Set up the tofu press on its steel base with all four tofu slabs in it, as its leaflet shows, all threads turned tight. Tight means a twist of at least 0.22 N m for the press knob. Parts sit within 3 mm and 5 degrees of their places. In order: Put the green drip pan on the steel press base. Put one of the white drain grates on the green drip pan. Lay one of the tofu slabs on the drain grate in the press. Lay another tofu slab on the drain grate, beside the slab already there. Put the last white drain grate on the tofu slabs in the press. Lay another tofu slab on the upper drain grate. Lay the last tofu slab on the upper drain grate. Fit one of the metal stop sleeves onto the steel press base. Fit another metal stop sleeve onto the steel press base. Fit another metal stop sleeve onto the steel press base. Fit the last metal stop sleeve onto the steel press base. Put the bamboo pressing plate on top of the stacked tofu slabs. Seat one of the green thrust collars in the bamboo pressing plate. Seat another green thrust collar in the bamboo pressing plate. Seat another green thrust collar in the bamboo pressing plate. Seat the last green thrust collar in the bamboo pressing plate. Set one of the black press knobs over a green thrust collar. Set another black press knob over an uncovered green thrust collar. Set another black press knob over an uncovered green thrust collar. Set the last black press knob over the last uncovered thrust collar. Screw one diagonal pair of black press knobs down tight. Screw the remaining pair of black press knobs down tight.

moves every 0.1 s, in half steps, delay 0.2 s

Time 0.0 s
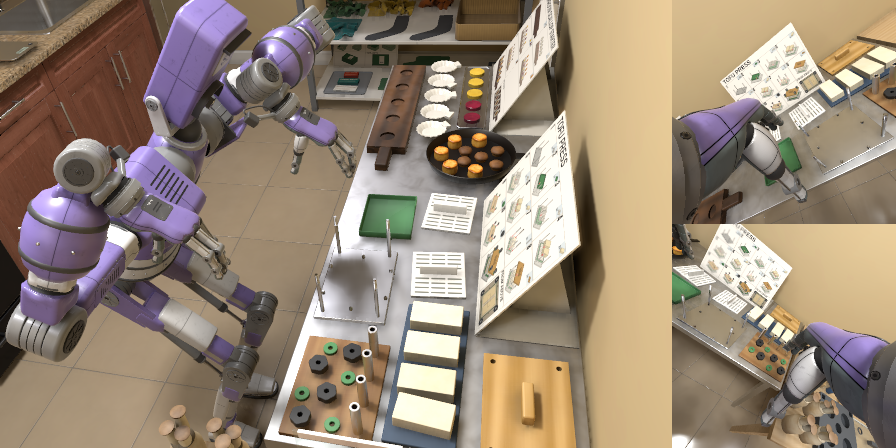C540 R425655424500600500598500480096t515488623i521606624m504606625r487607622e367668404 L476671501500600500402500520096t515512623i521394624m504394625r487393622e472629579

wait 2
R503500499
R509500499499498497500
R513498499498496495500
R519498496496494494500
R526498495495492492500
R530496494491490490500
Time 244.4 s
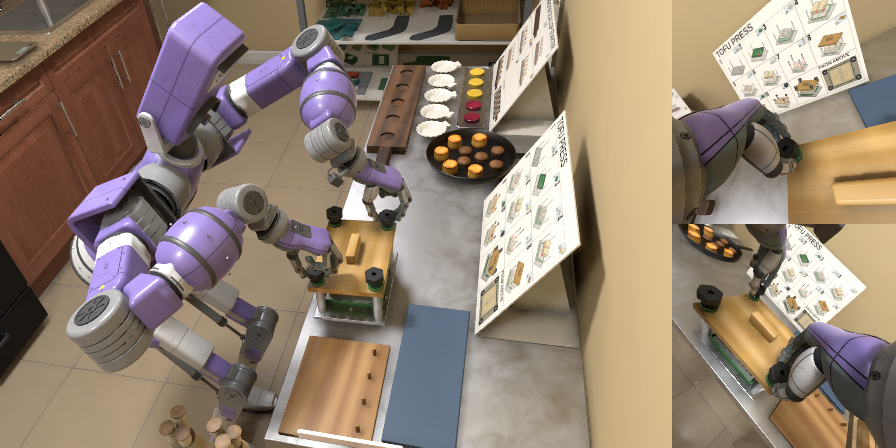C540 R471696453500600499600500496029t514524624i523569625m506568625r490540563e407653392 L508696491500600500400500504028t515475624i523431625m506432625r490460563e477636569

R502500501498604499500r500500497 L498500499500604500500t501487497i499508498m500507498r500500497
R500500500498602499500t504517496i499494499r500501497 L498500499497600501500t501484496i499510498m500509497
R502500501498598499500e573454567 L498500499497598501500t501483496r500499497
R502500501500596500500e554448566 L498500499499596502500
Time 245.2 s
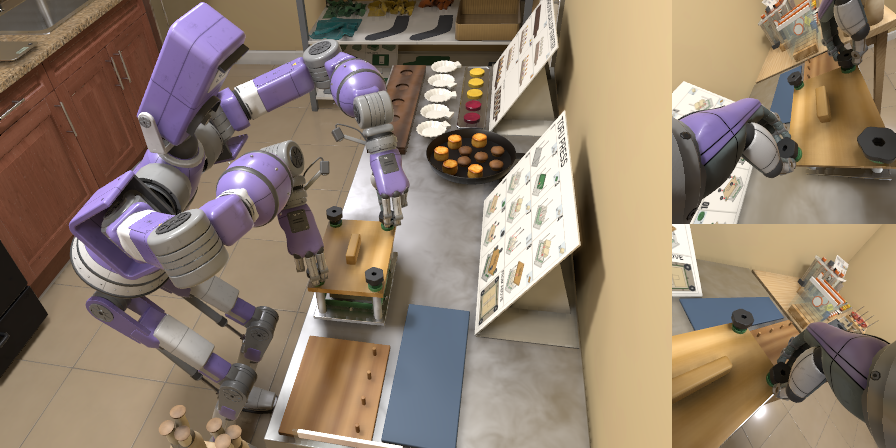C540 R471696454501600500510500400029t513524624i523568625m506567625r490542557e435635416 L509696491500600500490500600028t514475624i524431625m506432625r490459557e481656582

R501500498500608500500 L497500501502608501500t503484496r499499499
R503500499500610500500e515502517 L497500501500610500500
R503500499500610500500 L497500501500610500500
R503500499501610498500 L497500501503610499500
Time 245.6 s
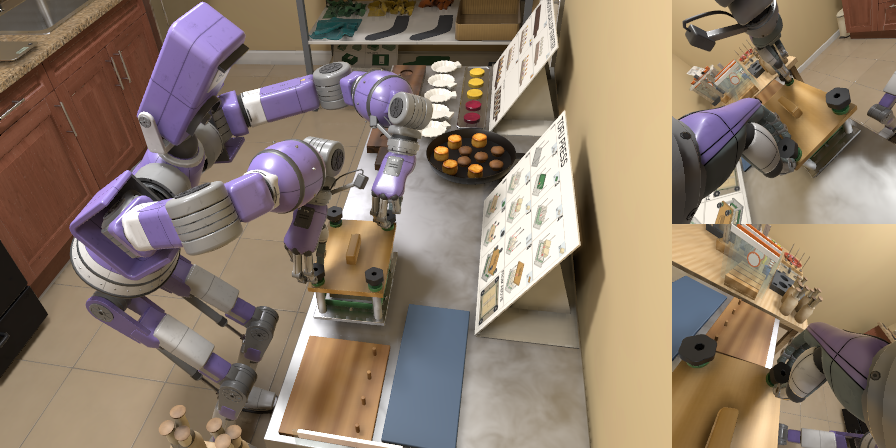C540 R471696454500600499439500421029t512524624i523568625m506568625r490543555e439633422 L509696491500600499561501579028t515475624i524431625m506432625r490458556e485661564

R501500498503590499500t503509498i500496499m500495499 L497500501504590500500t502491498i499505499m500505499
R501500498502554501500t500501500i500499500m500499500 L497500503504552500500t500499500i500501500m500501500
R501500498502522501500t500499500i500501500m500501500e500504496 L499500504503520497500t499500500i500498500m500498500e494486476
R503500499500508500500t501498500i500502500 L500500504503508497500t499500500i500497500m500497500
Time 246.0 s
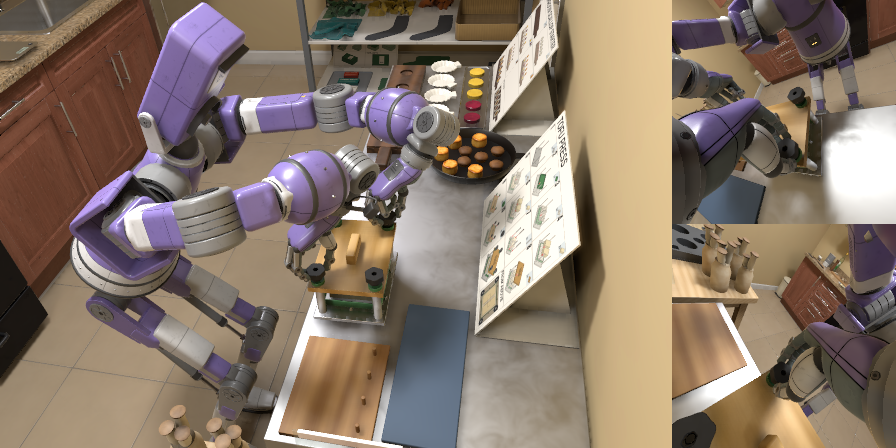C540 R471696454501600499403500477029t512524624i523568625m506569625r490544555e439634420 L508696491499600498597501523029t516476624i523432625m506433625r489457556e483661542

R501500498503484499500t501498500i500502500m500501500 L499500502503484499500t500500499i500497500m500497500
R500502500502438501500t501497500i500502500m500502500 L500502500503438499500t500501500i500497500m500497500e515500577
R501502503500402500500t501496500i500504500m500506499r500498503 L501502503500402500500t501504500i500495500m500494500r500501503
R500500504500388500500t502497500i500504500m500505500r500497506 L500500506500388500500t501504500r501502506e504498639
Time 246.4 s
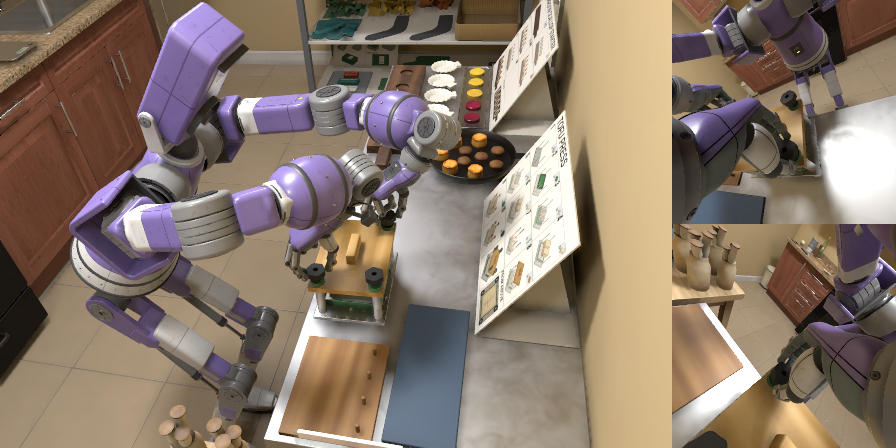C540 R471696453501600500404500472034t512521624i523571625m506570625r490544555e439635421 L508696491500600500596500528035t514479624i524429625m506429625r489457556e484660548

R499498502500388500500i500503500r500498507 L499496502498386499500r501503507
R499500497500386500500t502499500i500502500r500499506 L501498498498384499500t500501500r500501506
R498500499500390500500r500500504e475496475 L500500500497386501500r500500504e475472598
R500500500498396499500r500500503 L500498500497394501500r500500503
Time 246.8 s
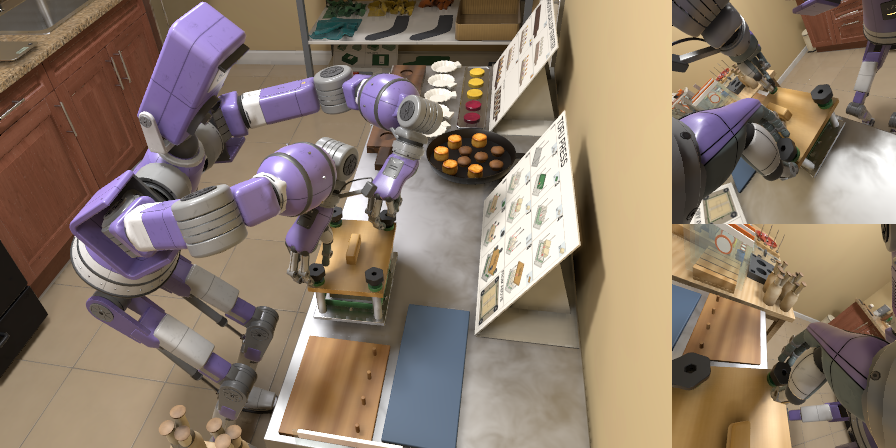C540 R471696453500600500453500412042t514518624i523575625m506576625r490541562e438634420 L508696491501600501548499588043t515483624i524424625m506424625r490460562e483658574

R500500500498402499500 L498498499497400501500e468432550
R498500499499406502500e453508454 L498500499498404499500r500500501
R498500499499410502500 L500498500498408499500
R500498500500408500500 L500498500498408499500e487456490
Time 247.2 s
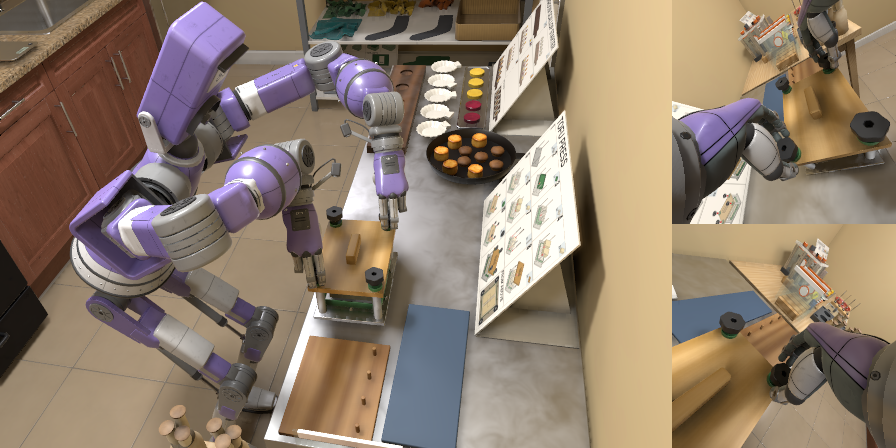C540 R471696453500600499525499403043t515518624i523576625m506576625r490541566e430635412 L508696491499600501475499597043t515483624i524424625m506424625r490460566e477646584

R500500500502408501500e434550432 L500500500500408500500e503490475
R500500500502404501500e429576428 L501500498501402498500e512498458
R501502498500396500500 L501500498501394498500
R499502497500390500500 L501498498501388498500e504468412
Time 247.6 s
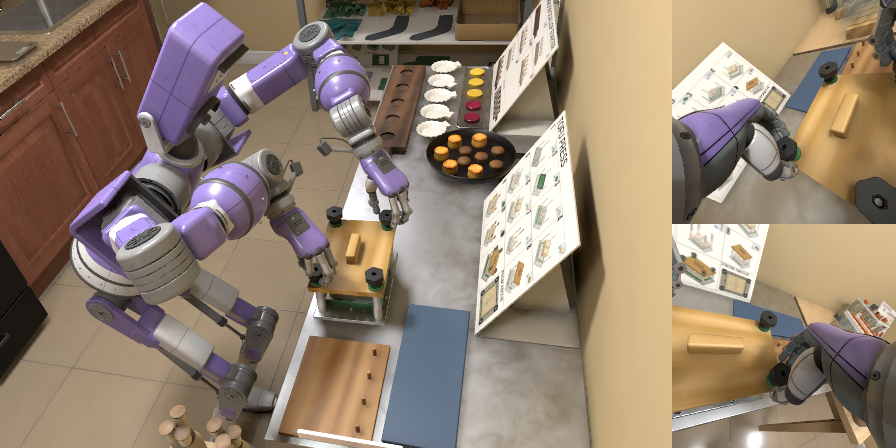C540 R471696454500600499579500439043t515518624i523576625m506576625r490541566e417644399 L508696491499600500421499562043t515483624i524424625m506424625r490460566e477640580

R499500497502390501500 L501498498501388498500
R501500498503402499500 L500498500501400498500e496476404
R503500499503440499500 L500500500502438501500
hold
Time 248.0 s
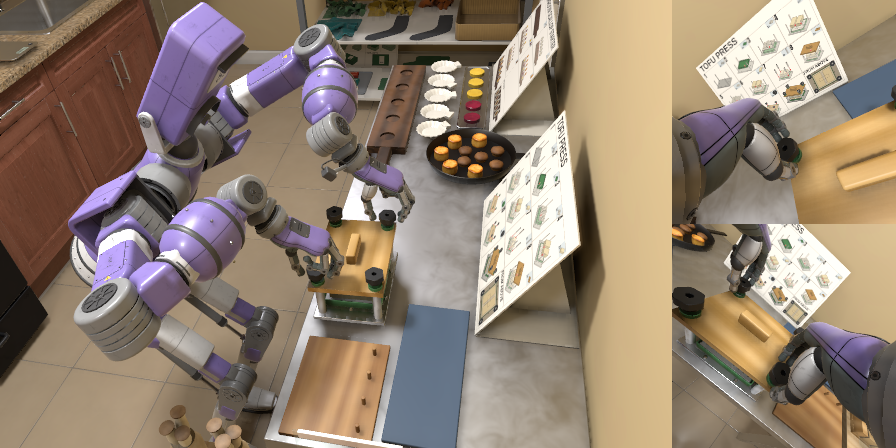C540 R471696453500600498599500512043t515518624i523576625m506576625r490541566e400656390 L508696491500600499401500488043t515483624i524424625m506424625r490460566e477635561

hold
R500500500502500501500
hold
hold
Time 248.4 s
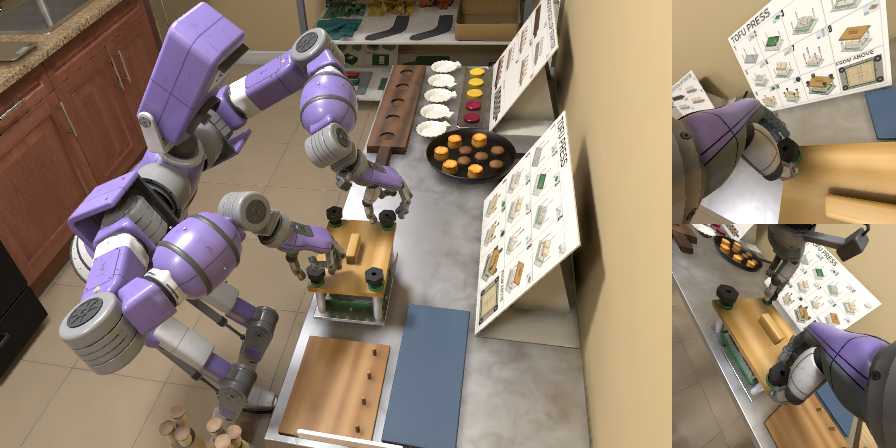C540 R471696454501600499596500529043t515518624i523576625m506576625r490541566e399657389 L508696491500600500404500471043t515483624i524424625m506424625r490460566e477634558

hold
Rm500499500 Lm500501500
R500500500500502500500t500504500i500495500m500495500 L500500500500502500500t500495500i500505500m500505500
R500500500500504500500m500495500
Rt500504500i500495500m500495500 L500500500500502500500t500495500i500505500m500505500
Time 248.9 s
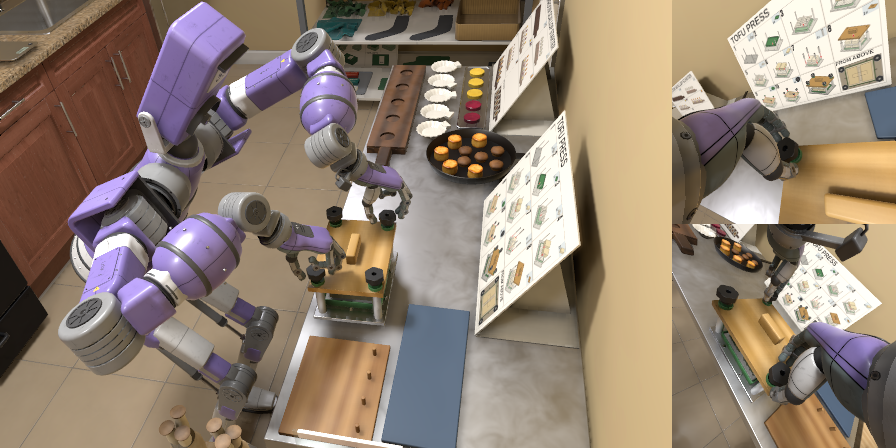C540 R471696453501600500596500529042t515518624i523576625m506575625r490541566e399657389 L508696491500600500404500471043t515482624i524424625m506425625r490460566e477634558

Rt500504500i500495500m500495500 Lt500496500i500505500m500505500
Ri500495500m500496500 L500502500500502500500t500496500i500505500m500505500
R500500500500502500500i500499500m500499500 L500502500500506500500t500501500i500501500m500501500
R500500500500510500500t501510498i500497499m500497498r500500498 L500500500500512500500t500494499i500503499m500503499r500500499
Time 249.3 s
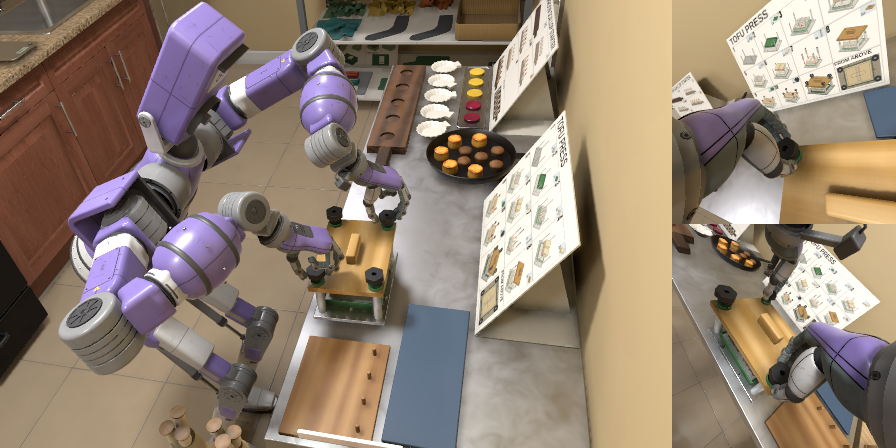C540 R471696453501600500596500528032t515522624i523569625m506569626r490541566e399657389 L508696491500600500404500472031t515477624i524430626m506431626r490460566e477635559

R499502502500524500500t502517496i499494498m500493497r500500497 L500500500500524500500t501486496i499506498m500506497r500500497
R499502502499558502500t502517496i499492498 L500500500500556500500t501481495i499509498m500508497
R499500502499588502500t503518496i499491498m500491497r500500497 L500500500500586500500i499509498r500500497e500518582
R501500503500606500500r500500497e587448540 L500500500498604499500t501489497i499507498m500507498r500500497
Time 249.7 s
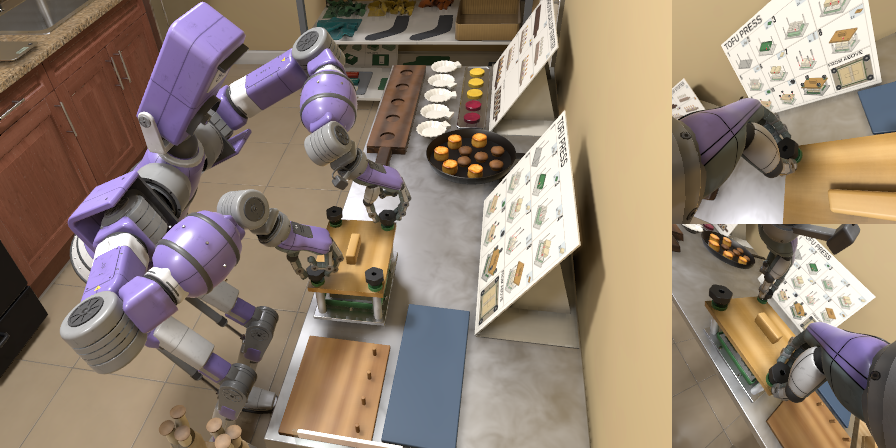C540 R471696453500600500599500516029t514524624i524568625m506568625r490541563e402655390 L508696491500600500401500486029t515475624i524431625m506432625r490460564e478636564

R502500501500608500500 L500500500498606499500t501488497i499508498
R502500501498604499500r500500497 L500500500500604500500t502486497i499509498m500508498r500500497e499542568
R502500501498604499500 L500500500499604502500t502483496i499510498m500509497
R502500501498598499500e577462566 L498500499499596502500r500499497
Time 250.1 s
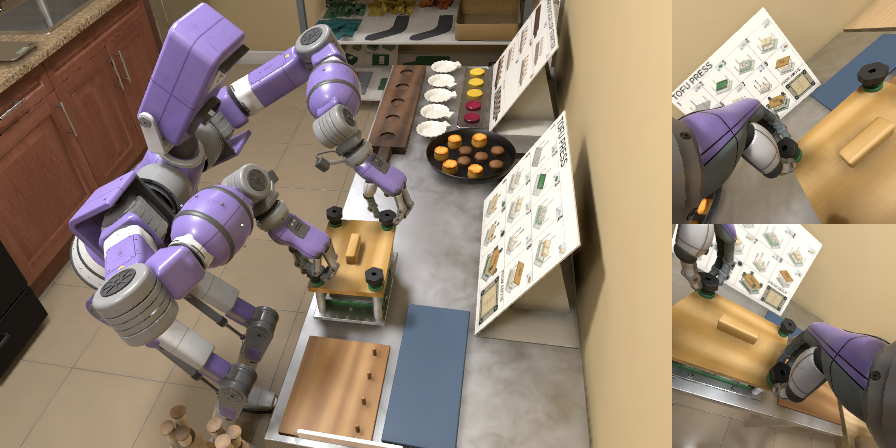C540 R471696453500600501583501445029t513524624i524567625m506567625r490541560e420646400 L508696491500600500417500555028t515475624i523431625m506432625r490460561e477643581

R502500501498596499500t505518495r500501498e558452566 L498500499500594500500
R502500501497598501500e547452566 L498500499500596500500r500499498e523570490
R502500501500602500500e538458562 L497500501500602500500
R503500499500604500500t506518496r500501499 L497502501500606500500
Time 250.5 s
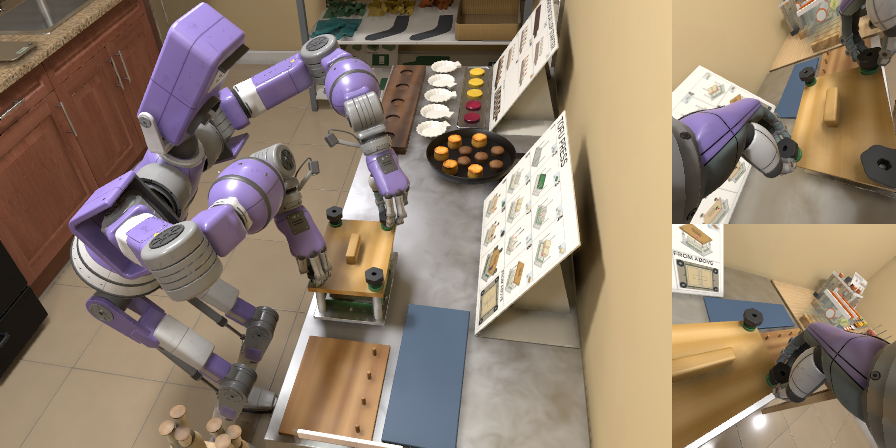C540 R471696453501600500528500404029t513523624i524567625m506567625r490541557e433637413 L509696491500600500472500596028t515475624i523431625m506432625r490459558e480654584

R503500499500608500500e529492537 L497500501500608500500t502484496r500499499
R502500501500608500500 L497500501502608501500
R503500499500608500500 L497502501502608501500e514500385
R503500499500610500500e507508503 L497502501503610499500t503485496i499509498r500499500
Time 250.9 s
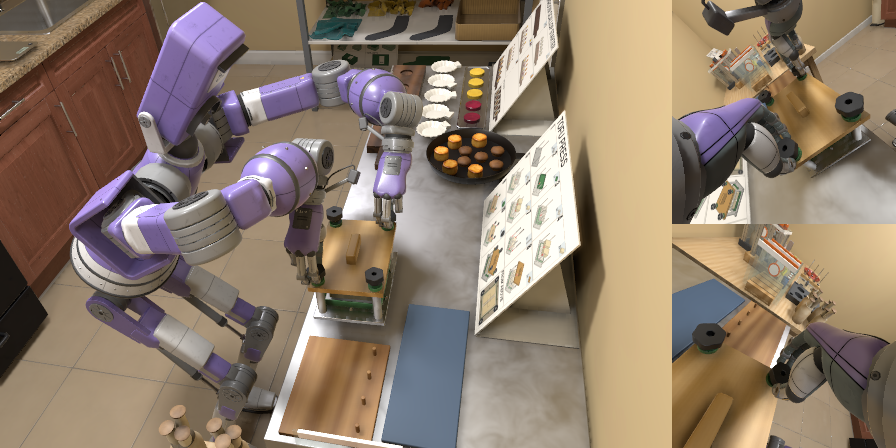C540 R471696453500600500456500410029t513523624i524567625m506567625r490543556e439634421 L509696491500600499544501590028t515475624i523431625m506432625r490458556e485663569

R503500499500610500500 L497500501503610497500
R503500499500594500500t504510498i499496499m500495499 L497500501504594500500t501491498i500505499m500504499
R503500497500550500500t500501500i500499500m500499500 L497500501504550500500t500499500i500501500m500501500r500501500
R501500498500520500500t500499500i500501500m500501500 L499500504504520500500t499500500i500499500m500498500
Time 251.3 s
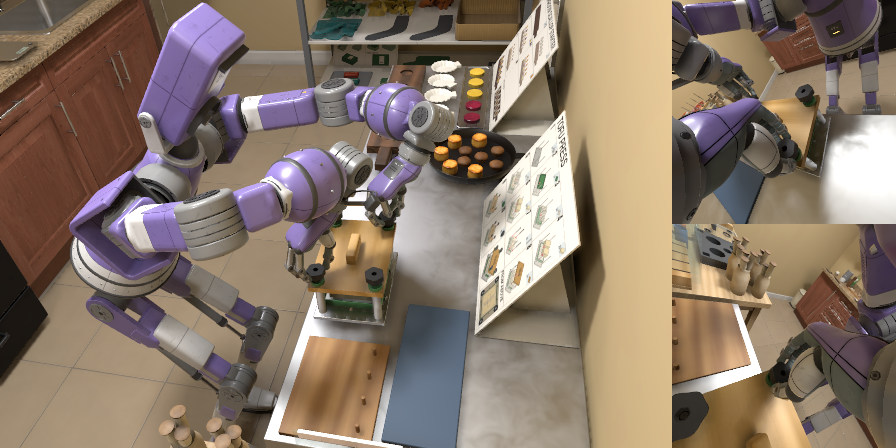C540 R471696454500600499406500467029t514524624i524568625m506568625r490543556e439636420 L508696491500600498594501533028t515476624i523432625m506433625r490457556e484661545

R501500498501508498500t500498500i500501500 L500500504503506497500t499500500i500497500m500497500e498488495
R503502499501484498500t500498500i500502500m500501500 L501500503503484499500t500500499i500497500m500497500
R501502498500440500500t500497500i500502500m500502500 L500500500503440499500t500501500i500497500m500497500e513494576
R501502503499404502500t501496500i500506500m500506499r500499503e507494516 L501502503502404501500t500505500i500495500m500494500r500501503
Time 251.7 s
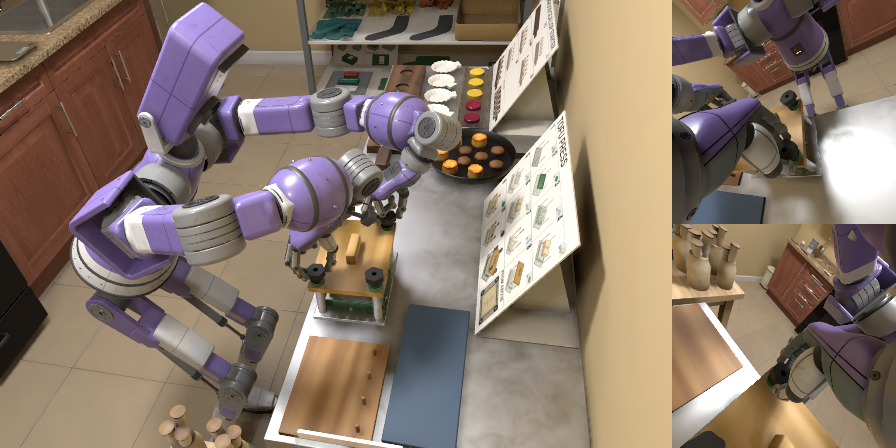C540 R471696453501600499402500481033t513522624i524569625m506570626r490543556e439636419 L508696491500600499598500519033t514478624i524430625m506430625r490458556e483659543

R499498504499388502500r500498506 L500498504500386500500t501505500r500501505
R499496502500386500500m500504500r500498506e490484498 L499496502498384499500t501503500r500500506
R498502499500388500500t501499500r500499506 L498500499497386501500r500501506
R500498500500388500500 L500498500497388501500t500499500r500501505
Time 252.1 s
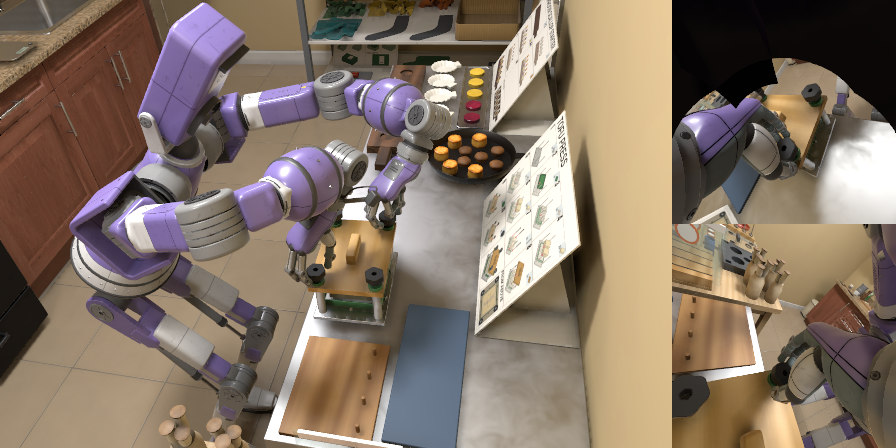C540 R471696454500600499435500424042t514518624i524575625m506576625r490541561e439635421 L508696491501600501565499576043t514483624i524425625m506425625r490459560e484659568

R500500500500394500500m500499500r500500503e468500466 L499498502498392499500e471456575
R500500500500402500500 L498498499498400499500e470436550
R498500499500406500500 L498498499498404499500
R498500499500408500500 L500500500498408499500e473426504
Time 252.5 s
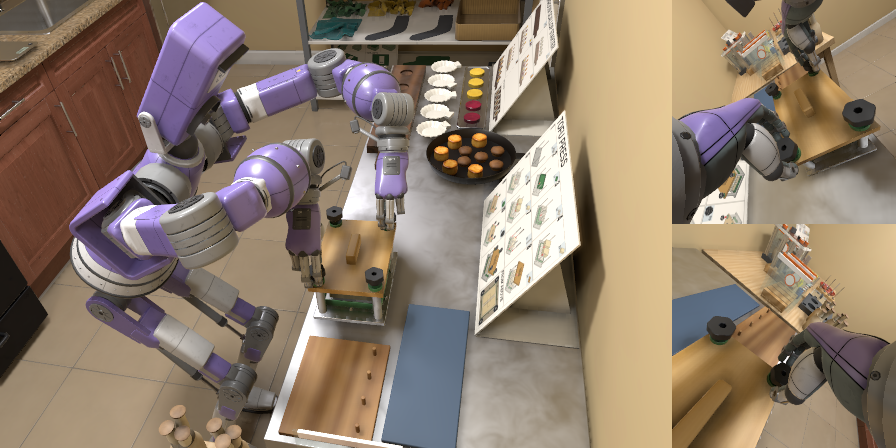C540 R471696454500600500508500400043t515518624i524576625m506576625r490540566e433634414 L508696491500600501492499600043t515482624i524424625m506424625r490460566e479650583

R500500500500408500500 L500500500498408499500e484446487
R500500500500410500500 L500498500498408499500e498474473
R500500500500404500500e426568431 L501498498500402500500
R500500500500398500500e421588433 L501498498500396500500
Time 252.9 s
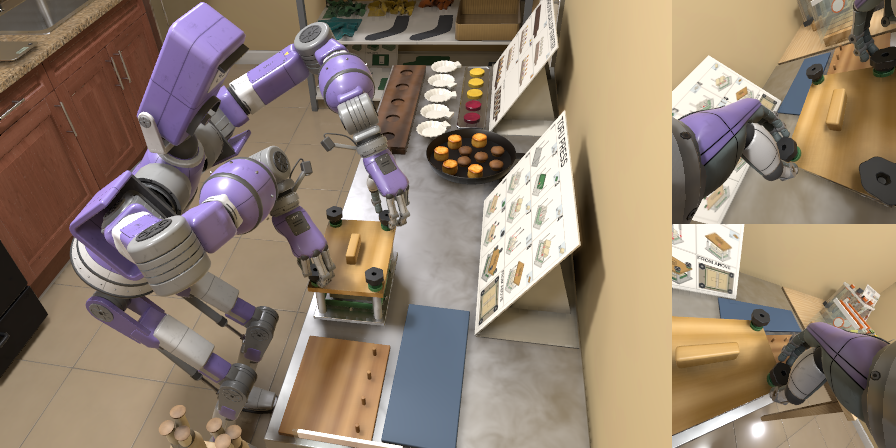C540 R471696454500600500568500427043t515518624i524576625m506576625r490540566e421640402 L508696491500600500432500574043t515482624i524424625m506424625r490460566e476640582

R500502496500392500500 L501500498501390498500e510484414
R500500496500392500500 L501500498501390498500
R501500498502400501500 L500500500502400501500
R503500499503438499500 L500498500502436501500
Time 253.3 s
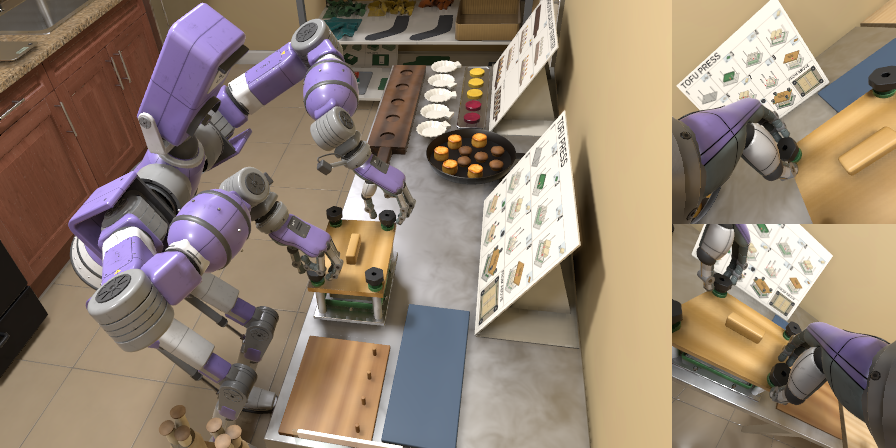C540 R471696453500600499600500493043t515518624i524576625m506576625r490540566e404655391 L508696491500600499400500508043t515482624i524424625m506424625r490460566e477636566

hold
R499500502
hold
hold
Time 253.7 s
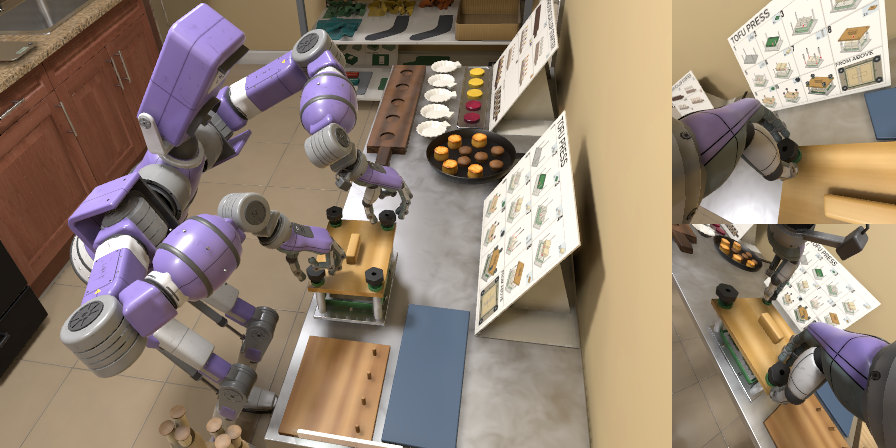C540 R471696453501600499596499530043t515518624i524576625m506576625r490540566e399658389 L508696491500600499404500471043t515482624i524424625m506424625r490460566e477635559

hold
L501502498
R500502500499500502500
hold
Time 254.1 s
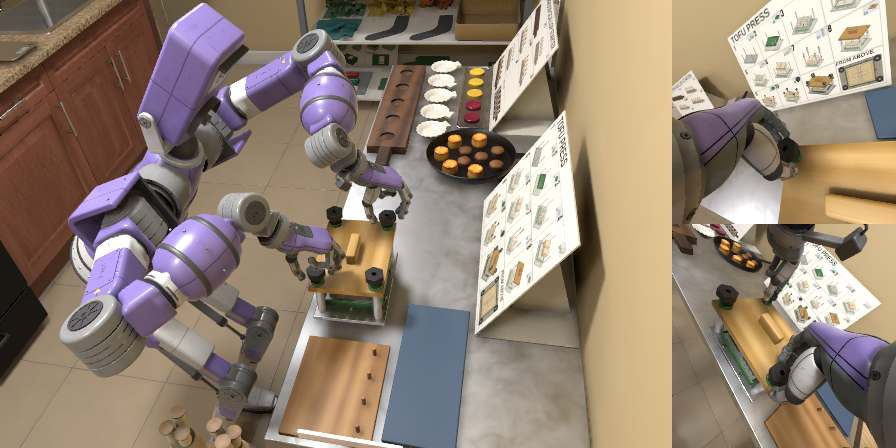C540 R471696453501600500596499529043t515518624i524576625m506576625r490540566e399658389 L508696491500600500404500471043t515482624i524424625m506424625r490460566e477635558

L498500499
hold
Ri500499500 Li500501500
R500500500500496500500t500505500i500495500m500495500 Lt500495500i500505500m500505500
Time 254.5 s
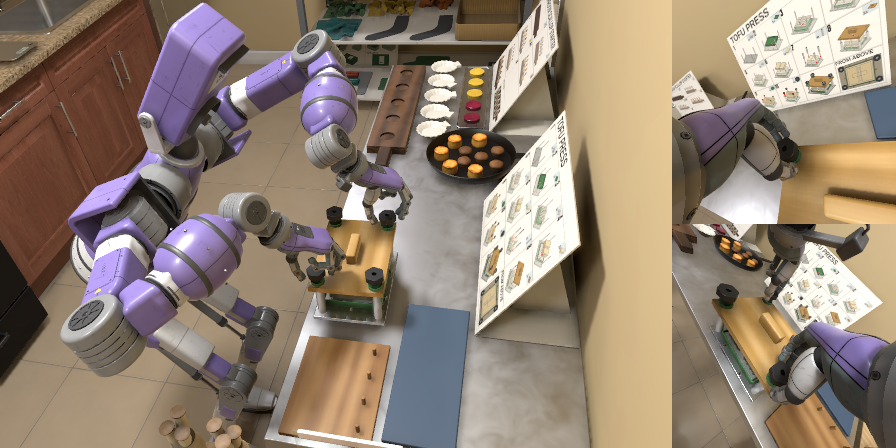C540 R471696453500600499596500529043t515518624i524576625m506576625r490540566e399658389 L508696491500600500404500471043t515482624i524424625m506424625r490460566e477635558

R500500500500492500500 L502500501500502500500
Ri500495500m500495500 L500500500500504500500i500505500m500505500
Rt500504500i500495500m500495500 L500500500t500496500i500505500m500505500
R500500500500502500500m500496500 L500500500500502500500m500505500
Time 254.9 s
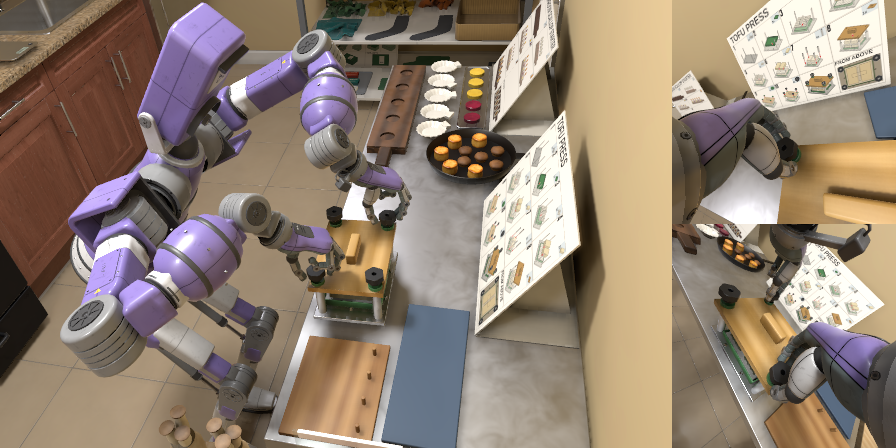C540 R471696453500600499595500532034t515522624i524571625m506571625r490540566e399658389 L508696491500600500404500472034t515478624i524429625m506428625r490460566e477635559

R498500499500506500500i500498499m500499499 L500500500500504500500t500500501i500500499m500501500
R498500499500510500500t501510498i499495499m500497499r500500498 L498500499500510500500t501494499i499504499m500503499
R500500500500518500500t502517496i499492498m500493497r500500497 L498500499500518500500t501486496i499507498m500506497r500500497
R500500500500544500500t502517496i498491498r500500497e521480508 L500500500500540500500t501482495i499511498m499509497e501502537
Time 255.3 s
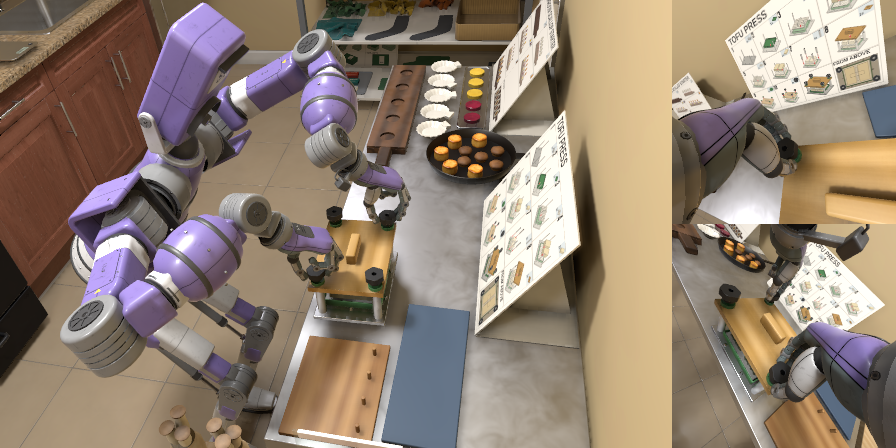C540 R471696453500600499595500530031t515523624i524569625m506569625r490540566e399658389 L508696491500600500403500474032t515477625i524430625m506431626r490460566e477636559

R500500500500578500500t502518495i498489497m499490497r500500497 L500500500500570500500r500500497
R500500500500600500500r500500497 L500500500500592500500t501490498i499508498m500506498r500500497e500520584
R502500501500610500500r500500497 L500500500500604500500
R500500500500608500500m500492498r500500497e601444561 L498500499500606500500t501488497i499508498r500500497
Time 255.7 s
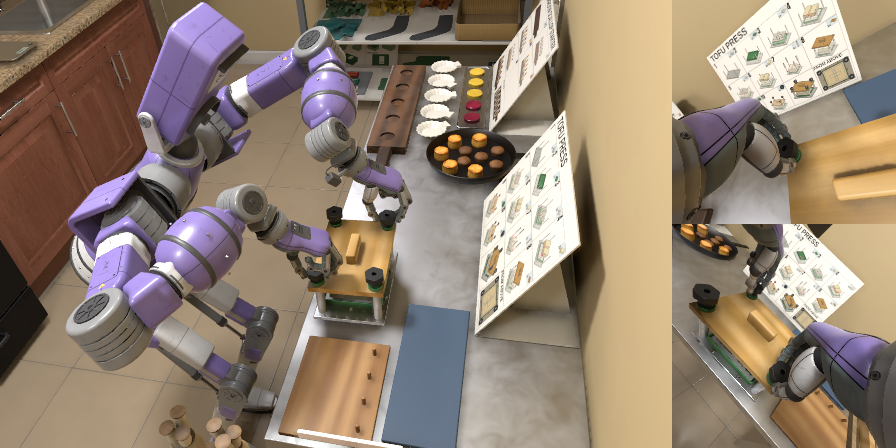C540 R471696453500600500600500491028t514525624i524568625m506568625r490540562e408653392 L508696491500600500401500511028t515475624i524431625m506432625r490460562e478638571

R500500500498606499500 L498500499497606501500t501486496i499509498m500507497r500499497
R500500500498600499500r500501497 L498500499497600501500t501484496i499510498
R502500501499598502500e570458568 L500500500497598501500m500508497r500499498
R500500500499598502500e551448567 L498500499500596500500r500499498
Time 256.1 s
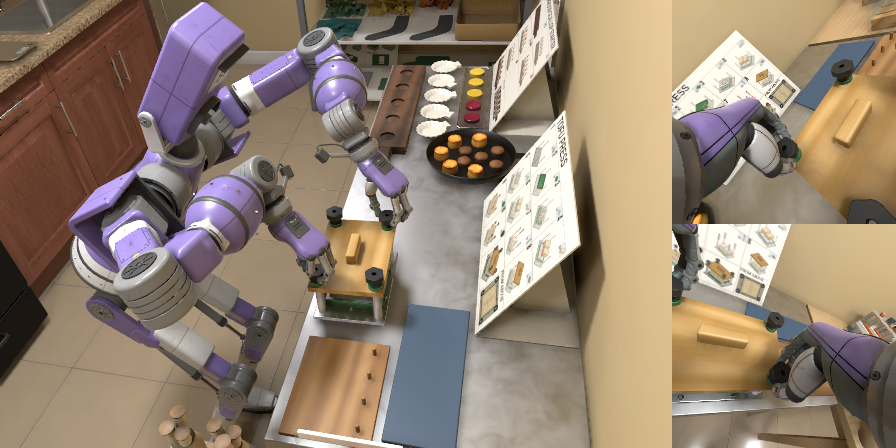C540 R471696453501600500566500425028t514524624i523567625m506567625r490540559e427644404 L508697491500600500435500576028t515475624i523431625m506431625r490459559e478647584

R501500498500600500500t505519495i499491498r500501499e539450565 L498500499500598500500
R501500498500606500500 L498500499500606500500
R501500498499606502500e528472549 L498500499500608500500r500499499
R501500498499608502500 L498500499500608500500
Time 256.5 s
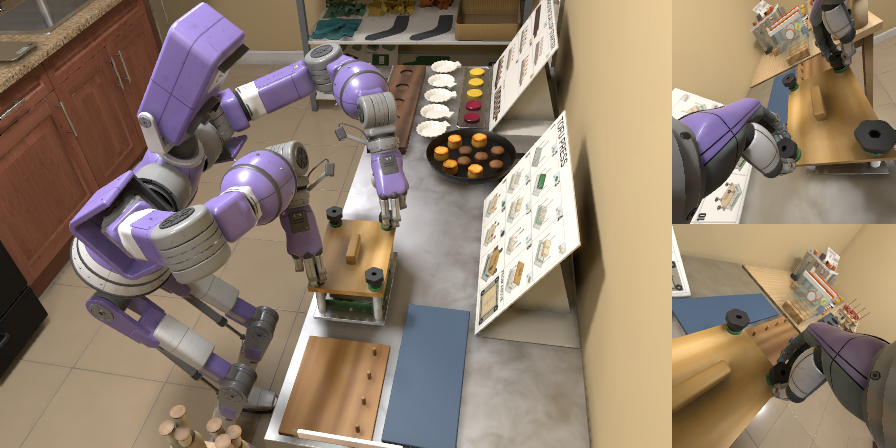C540 R471696453501600500500500400029t513523624i523567625m506567625r490542556e436635417 L508697491500600500499500600028t514475624i523431625m506431625r490458556e482658580

R503500499500612500500t505519496i499493498m500494498r499501500e514490525 L498500499500612500500
R503500499503612499500 L498500499501612498500
R503500499501610498500t505518496 L498500499501610498500
R501500498500602500500t504513498i499494499m500494498 L498500499503602499500t502487497i499507498m500505498
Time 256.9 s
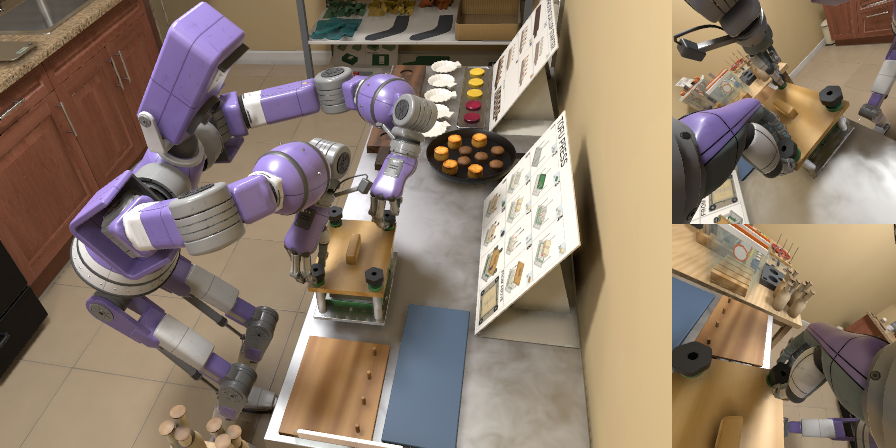C540 R471696453500600499430499428029t513523624i523567625m506567625r490543556e439633422 L508697491500600499570501571028t514475624i523432625m506432625r490457556e485662560

R501500496502570501500t501504499i500498499m500498499 L498498499503570499500t501495499i500502499m500502499
R501500496503532499500t500499500i500500499m500500499 L498498499503530497500t499500500i500499500m500499500e491484462
R500500500503510499500t501498500i500501500m500501500 L499500502503510497500t499500499i500498500m500497500
R502500501502498501500t501498500i500502500m500501500 L500500500503496497500t499500499i500497500m500497500
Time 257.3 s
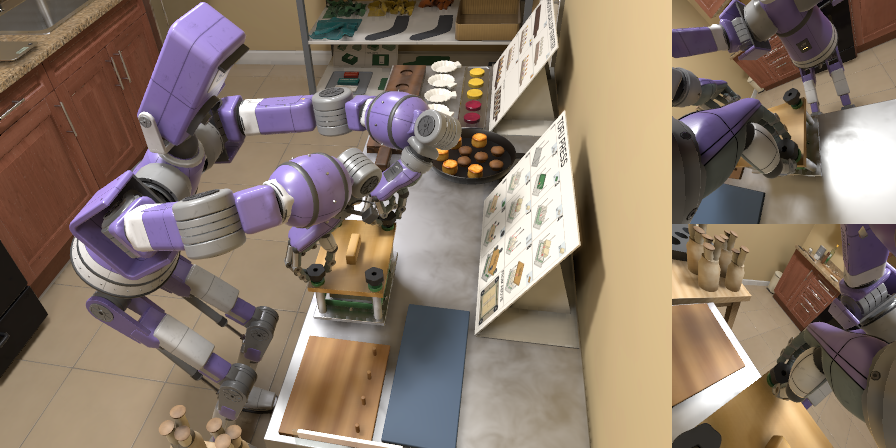C540 R471696453500600499402500479030t512523624i523567625m506569625r489543556e439635420 L508697491499600498598501520030t515477624i523432625m506433624r490457556e483661542

R503500499502458501500t501498500i500503500m500502500 L503500499503456499500t499501500i500497500m500497500e510500551
R500500500500414500500t500495500i500507500m500506500r500499501 L502500501501414498500t500503500i500494500m500495500r500501502
R499500504500390500500t501497500m500506500r501499505 L500500504500390500500t500504500r500501505e512504635
R499500504500386500500m501504500r501497507 L499498504497386501500t501502500r500503506
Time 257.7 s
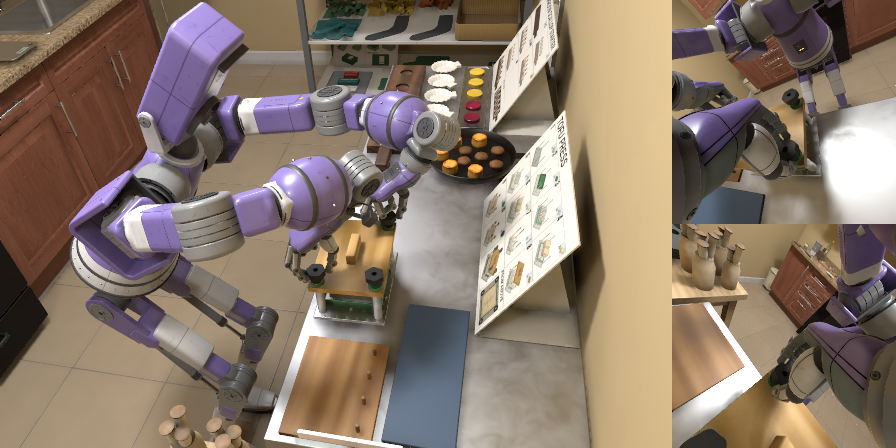C540 R471697453500600500407500463035t513520624i524570625m506571625r489543556e439635421 L508697490500600500593500537036t514480624i523429625m506429625r490457556e485660551

R500500500500388500500t502500500r501498507e487492490 L500498500497386501500m500498501r500502506e486484623
R499500497500388500500r500499505 L500500500498386499500r500501505
R500498500500392500500 L499498502498390499500r500500504
R499500502500398500500e464500465 L499498502497396501500e470442561
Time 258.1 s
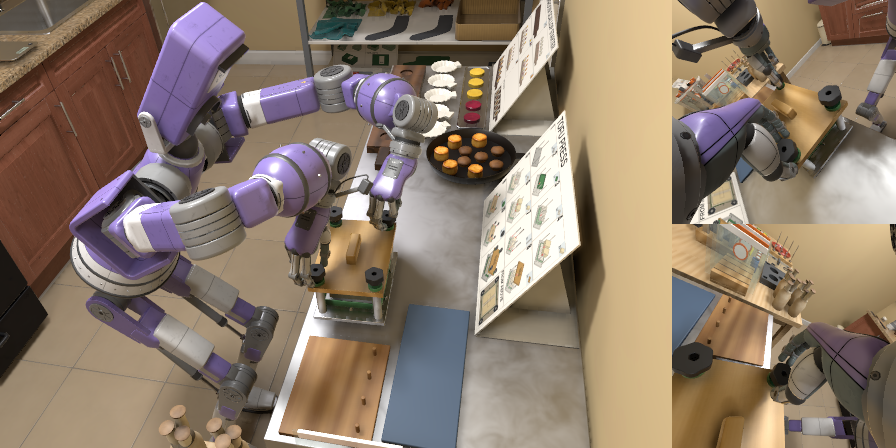C540 R471697453500600500464500407043t514518624i523575625m506576625r490540564e437634419 L508697491500600501538499593042t515482624i523424625m506425625r490460563e483658576

R500500500498404499500 L500500500497400501500
R498500499500408500500 L500500500498406499500
R498500499499410502500 L500500500498408499500
R500500500500406500500 L500498500498406499500e493464478
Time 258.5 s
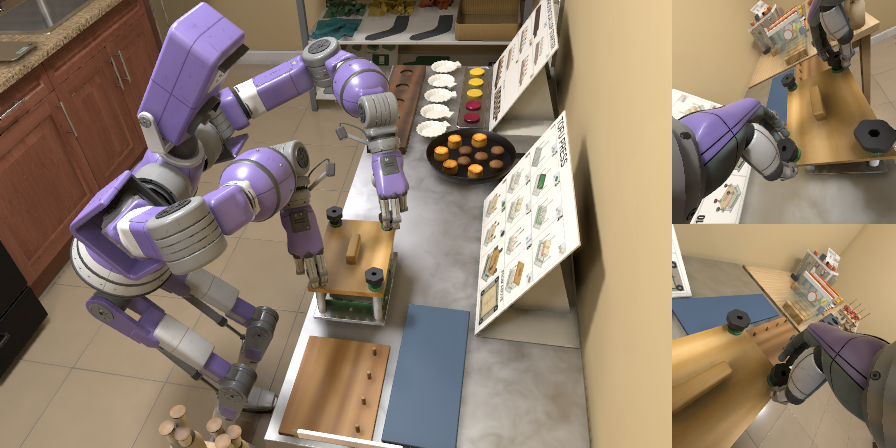C540 R471696453501600499535499406043t515518624i523576625m507576625r490540565e428635410 L508697491499600501466499594043t515482624i523424625m506424625r490460566e477645584

R500500500500404500500e429564429 L500498500501402498500
R500500500502396501500e417586427 L501500498500394500500
R500502496502392501500 L501500496500390500500
R500502496500390500500 L501500498501388498500
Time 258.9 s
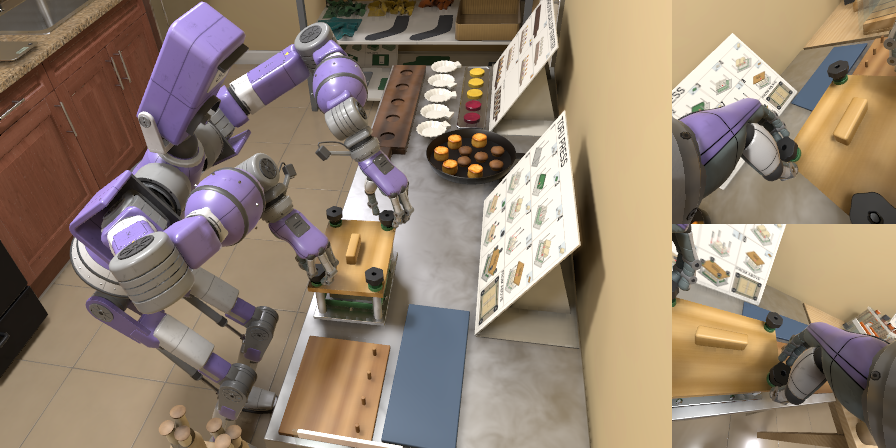C540 R471696454500600499586500450043t515518624i523576625m507576625r490540566e414647396 L508697491500600500414500551043t515482624i523424625m506424625r490460566e476637576

R501500498500394500500 L500498500503392499500
R500500500503428499500 L499500502503426499500
R502500501503470499500 L498500499502468501500
R501500503502494501500
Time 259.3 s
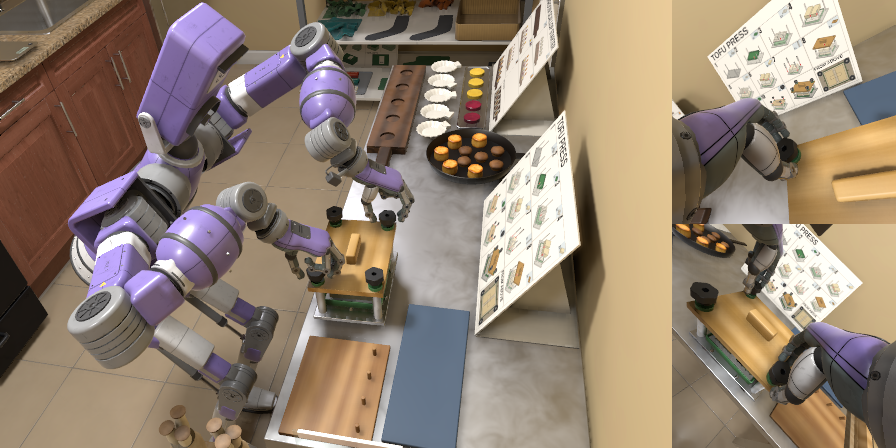C540 R471696453500600498597500523043t515518624i523576625m507576625r490540566e399658389 L508696491500600499403500477043t515482624i523424625m506424625r490460566e476633559

L499500502
R500500500502500501500
hold
R500500500500498500500t500504500i500496500m500495500 Lt500496500i500504500m500505500
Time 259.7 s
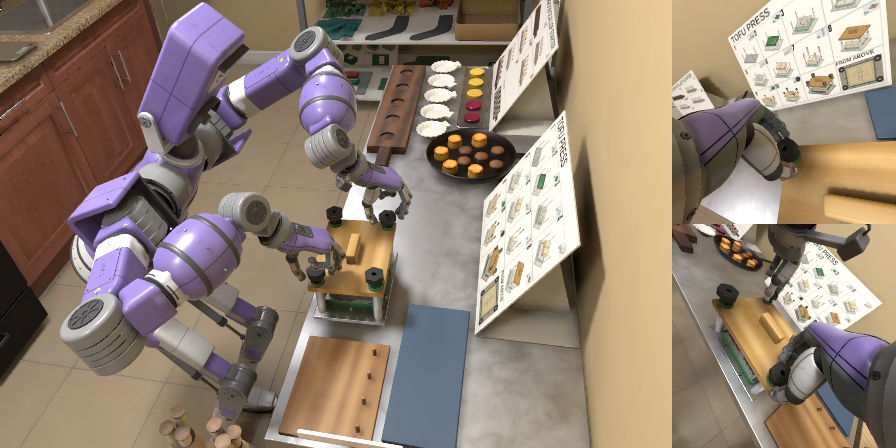C540 R471696453501600499596500529043t515518624i523576625m507576625r490540566e399658389 L508696491500600500404500471043t515482624i523424625m506424625r490460566e476633558

R500500500500492500500t500505500 L500500500500502500500
R500500500500488500500i500496500m500495500 L500500500500504500500t500496500i500504500m500505500
Rt500504500i500496500m500495500 Lt500496500i500504500m500505500
R500500500500500500500t500499500i500496500m500495500 Li500504500m500505500
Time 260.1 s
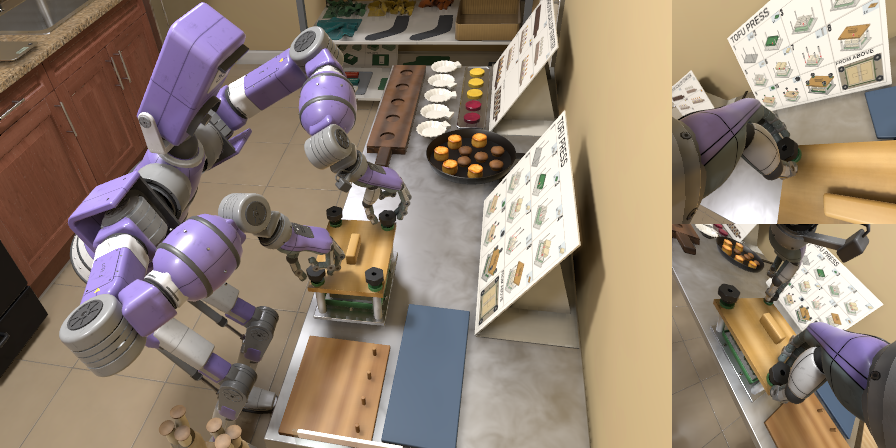C540 R471696453501600499594500533035t515522624i523572625m507572625r490540566e398658389 L508696491500600500404500471036t515479624i523428625m506428625r490460566e476633558

R500500500500504500500i500496500 Lt500497500i500504500m500501499
R498500499500510500500t500506499i500499500m500498499 L500500500500506500500t500499500i500501500m500502499
R498500499500516500500t501514498i499496499m500495498r500500497 L498500499500514500500t501491498i500503499m500505498r500500498e498496510
R498500499500534500500t502519496i499493498m499492497e512480507 L498500499500532500500t501484496i499507498m500509497r500500497
